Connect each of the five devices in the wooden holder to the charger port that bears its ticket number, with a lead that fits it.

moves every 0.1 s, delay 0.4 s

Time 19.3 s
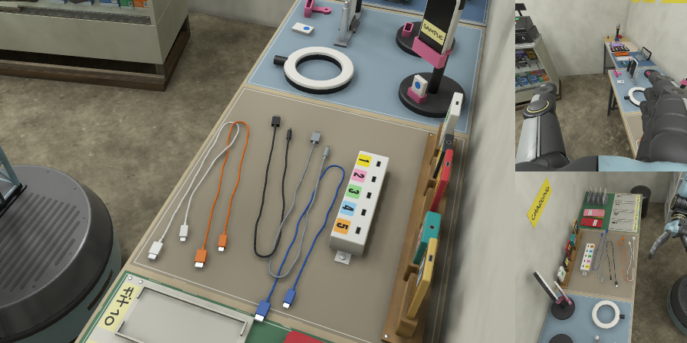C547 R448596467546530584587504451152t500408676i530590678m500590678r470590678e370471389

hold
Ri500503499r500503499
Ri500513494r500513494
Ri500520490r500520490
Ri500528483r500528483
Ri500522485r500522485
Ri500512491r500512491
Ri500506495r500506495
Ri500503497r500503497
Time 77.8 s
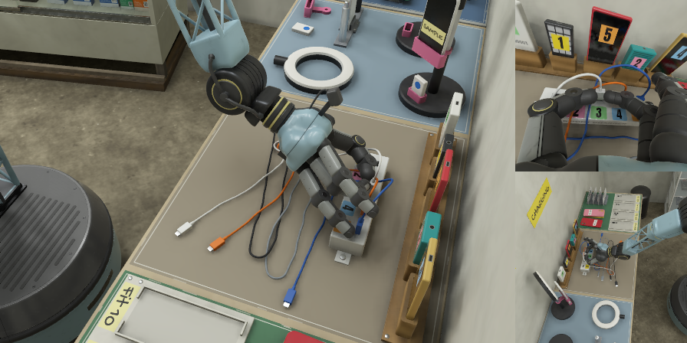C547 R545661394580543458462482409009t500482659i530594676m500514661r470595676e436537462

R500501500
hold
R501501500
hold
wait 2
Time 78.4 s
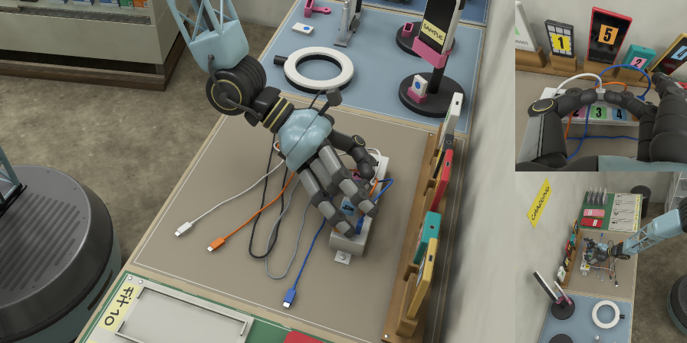C547 R545661394580543458462482409009t500482659i530594676m500514661r470595676e436537462

R500500501
R500497501
R501495501t500516490m500476485r500499501
R501494501t500512492i500498501m500481489r500497501
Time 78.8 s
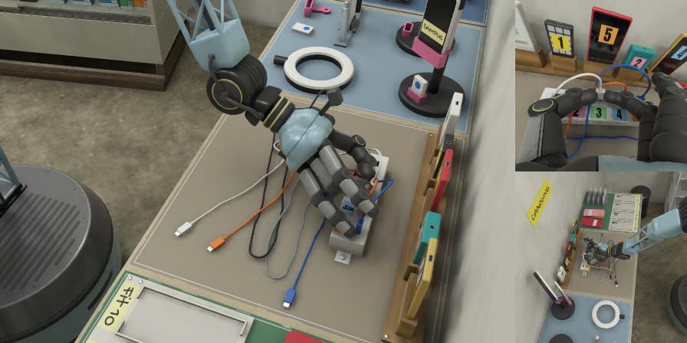C547 R545661394580543458462482409009t500482659i530594676m500514661r470595676e436537462

Rt500509495i500497502m500486493r500496502
Ri500499501r500498501
Rt500510494m500484491r500501500
Rt500512492i500502499m500482489
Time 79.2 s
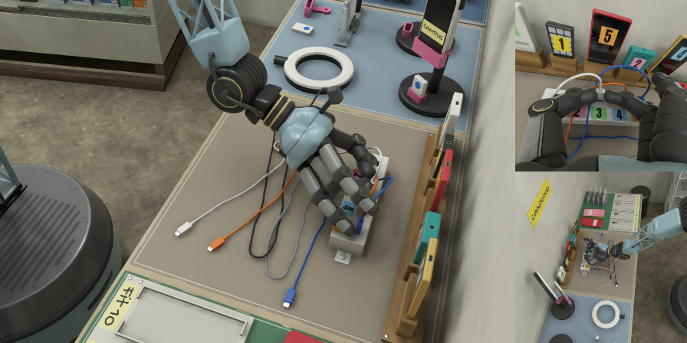C547 R545660394580543458462482409009t500482659i530594676m500514661r470594676e435536462

R500500500499500499500t500513492m500481488
R499501500497500495500
R498503500496499492500t500510494i500499500m500485492r500498500
R498505499496499492500i500499500r500499500
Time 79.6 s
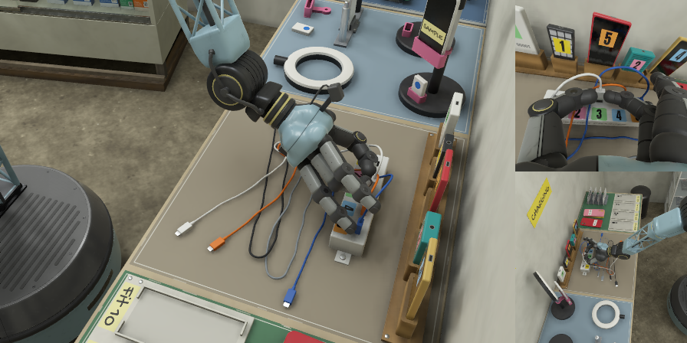C547 R545660394580543458462482409009t500482659i530593677m500514661r470594677e435535462

R498505499496499494500t500509495m500486493
R500505500t500511494i500501500m500484491r500501500
R501503499t500509495m500486493
R501504499500500499500t500511494m500484491
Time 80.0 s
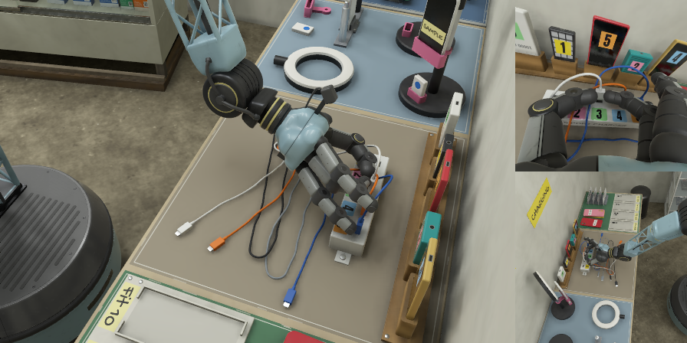C547 R545661394584533456461480410009t500482659i530593677m500514661r470593677e437540463

R501505499t500512493m500481489
Rt500513492m500479487
R501502501t500515491i500501500m500477485
R501501502t500516490m500475484
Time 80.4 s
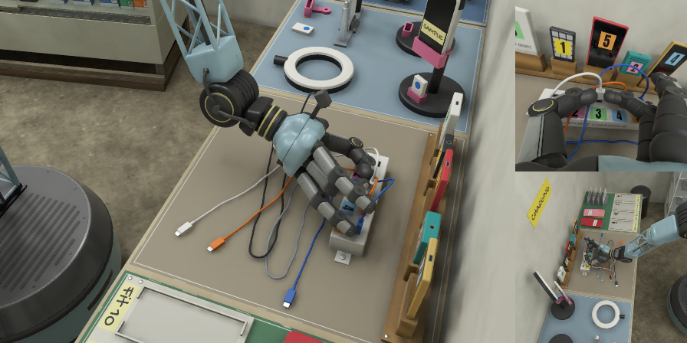C547 R545661394585530456461480410009t500482659i530594677m500514661r470594676e439543463

R501501502t500517489m500474482
R500502502
hold
R500503501
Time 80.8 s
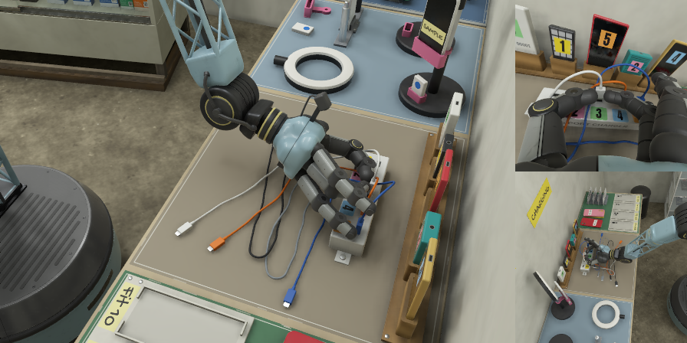C547 R545662394585530456461480410009t500482659i530595677m500514661r470595676e439543463

R500503500
R500504499
R500505499
R499505499
R500501500500500500500
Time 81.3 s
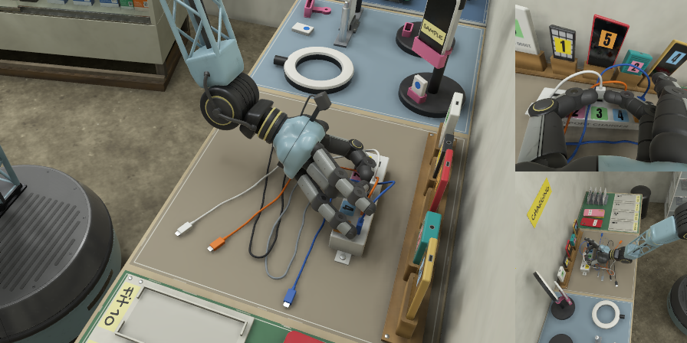C547 R545662394585529456461480410009t500482659i530595677m500514661r470595676e439544463

R501501501
hold
hold
hold
hold
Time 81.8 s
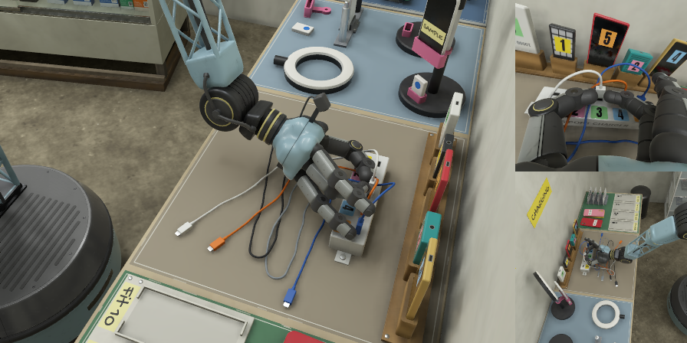C547 R545663394585529456461480410009t500482659i530595677m500514661r470595676e439544463

R500500501501500501500m500474483
Rt500514491i500498500m500479487r500496501
R499499501t500511494m500483491
R499499500503499502500t500510494m500484491r500498501
R499498500505498504500t500509494m500485492
R498498499506498504500i500501500m500486492r500500501
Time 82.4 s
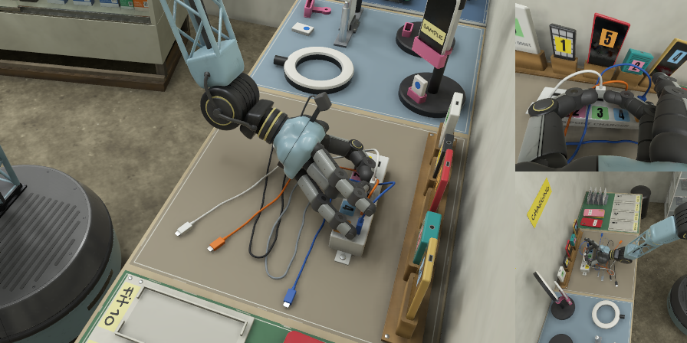C547 R545663394585531456461480410009t500482659i530594677m500514661r470595676e439543463

R499499500505498503500
R499500500503499502500t500509495m500487493
Rt500509494m500485492r500499500
Rt500510494m500484491
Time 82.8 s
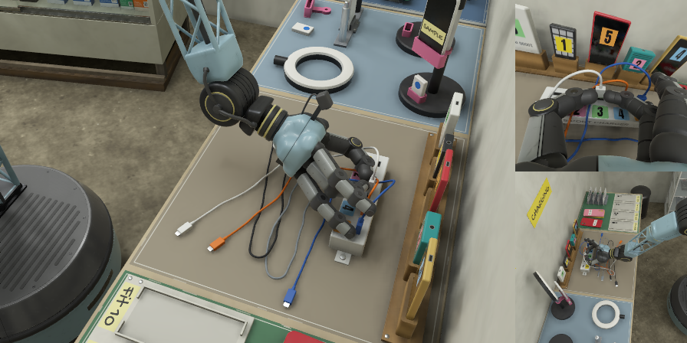C547 R544662394584536459463484409009t500482659i530593677m500514661r470594677e437539459

Rt500511493m500483490
Rt500512492i500501499m500481488r500500499
R500501500499500501500t500516490m500476485
R500501500497500501500m500475484
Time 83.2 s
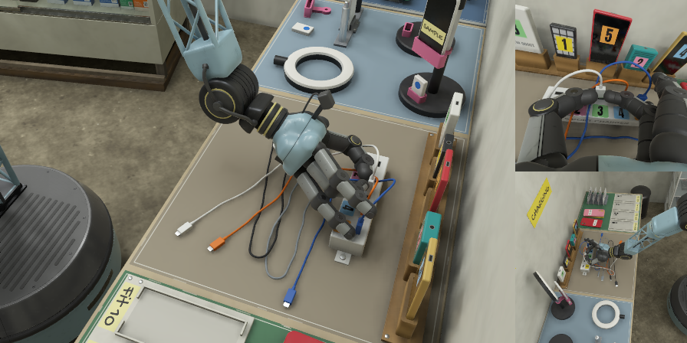C547 R544662394584539461464485408009t500482659i530594677m500514661r470595676e436538458

R500501500496500501500
R501501499496501501500t500515490i500499501m500477485r500500501
R501501500t500512493i500497501m500482490r500498502
R501502500t500509495m500486493r500497502
Ri500499501r500498501
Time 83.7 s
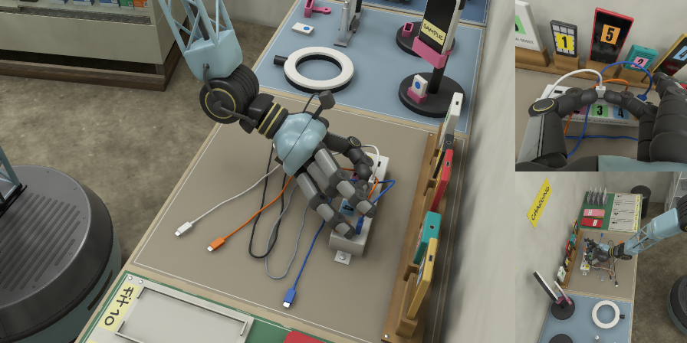C547 R544663394583538460464481408009t500482660i530595676m500514661r470595675e437539460

R500501499t500510494i500501500m500485492
Rt500511493m500483490r500501500
Rt500513492i500501499m500481489
Rt500514491m500479487
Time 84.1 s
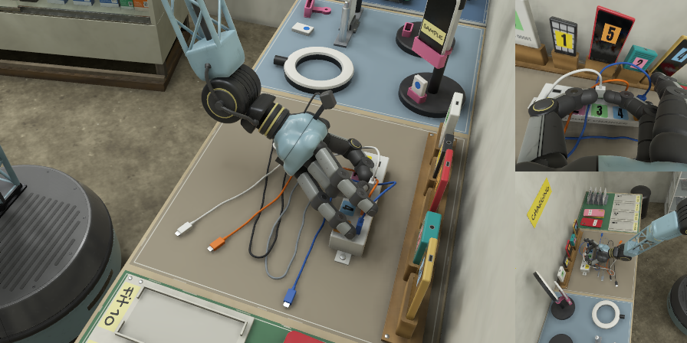C547 R544663394583538458464479409009t500482660i530593677m500514661r470593677e437540461

Rt500515490m500477485
Rt500517489m500475484r500500499
Rt500519487m500472480
R501501500500499500500t500520487m500471480
Rm500471479
R501502500500499500500t500520486m500470479
R501502500499499501500
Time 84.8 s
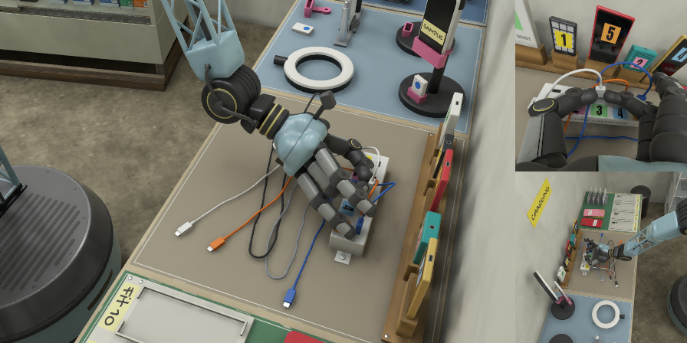C547 R545663394583538458464479409009t500482660i530594676m500514661r470594676e437540461

R501503500
R501504500
R501504499
R501505499499499500500
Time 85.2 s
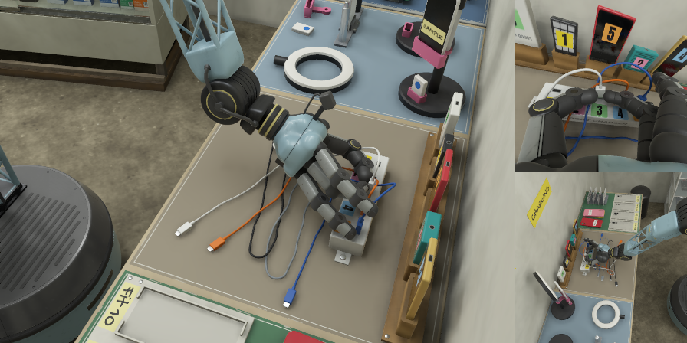C547 R545663394583538459465478409009t500482660i530594676m500514661r470595676e437540461

hold
hold
R501501500
hold
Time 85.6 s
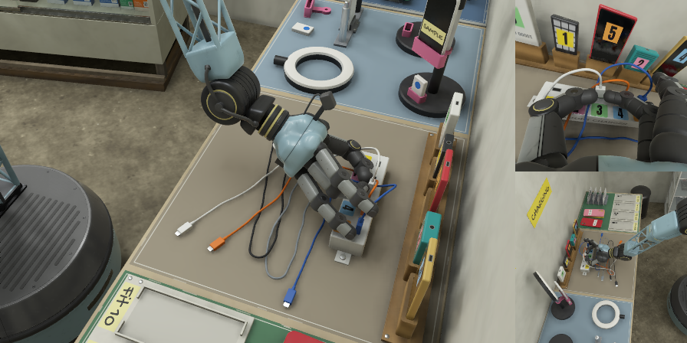C547 R545664394583538460466477409009t500482660i530594676m500514661r470595676e437540461

hold
hold
hold
hold
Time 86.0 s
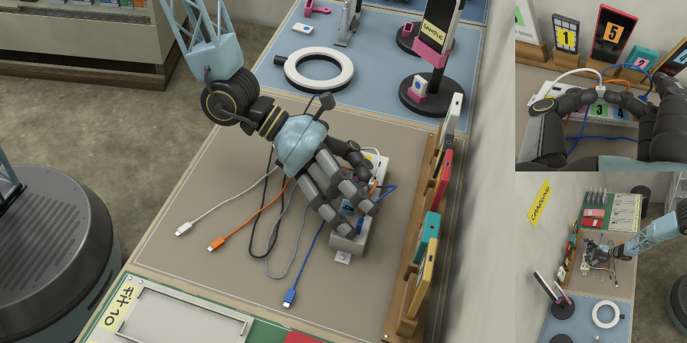C547 R545664394583538460466477409009t500482660i530594676m500514661r470595676e437540461

Rt500523484m500467475
R501501500501500500500t500524483m500465473
R501502499502500500500
hold
R501503499r500499501
R501504499
R501505499501500500500
hold
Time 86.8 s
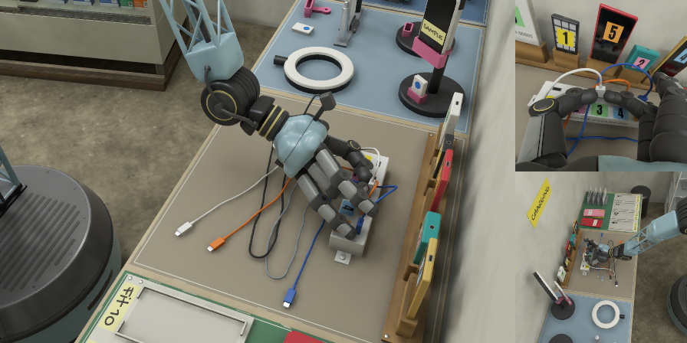C547 R545664394583539460466478408008t500482660i530594676m500514661r470595676e437540460

hold
hold
Rt500523483i500501500m500466474r500500499
R501503500t500516488i500510495m500475483r500506497
